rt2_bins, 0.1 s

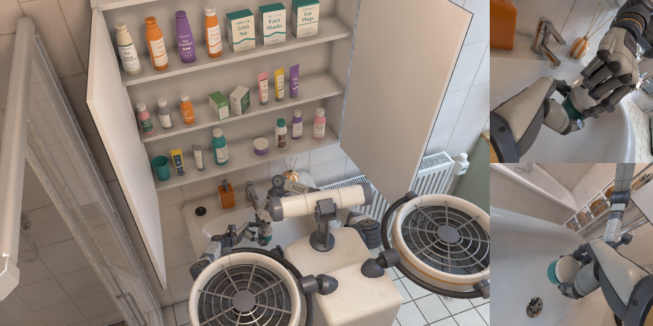R 413 61 1007, -4 21 -98, -71 68 18, 36, tips 13 13 124, 16 84 125, 6 45 63, -10 43 56, -22 42 51. L 412 75 972, -36 -85 -39, -93 35 10, 55, tips 17 -11 125, 24 -82 126, 6 -81 125, -10 -42 56, -22 -42 51. Camera -607 393 2531, 68 -17 -72, -30 -95 -6

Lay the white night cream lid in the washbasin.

0 129 128 129 127 124 147 199 128 128 128 128 128 128 128 128 128 128 128 128 128 128 128 128 128 128 129 129 124 148 128 128 128 128 128 128 128 128 128 128 128 128 128 128 128
